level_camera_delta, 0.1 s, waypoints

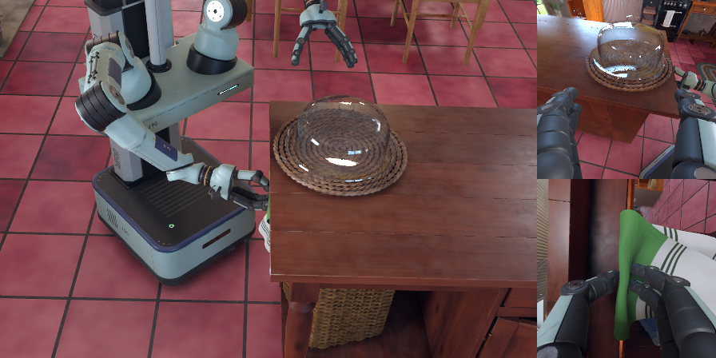R 57 1258 1298, 95 8 -29, -9 100 0, 11, tips 0 -19 178, 15 16 179, -15 13 180. L 210 1032 1662, 14 53 -84, -97 -11 -23, 152, tips 0 92 177, 15 -91 178, -15 -91 178. Camera 2022, 3 68 73, 100 -4 0

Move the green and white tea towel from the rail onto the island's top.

R500500500500500500489t500507498i500496498m500495498 L500500500
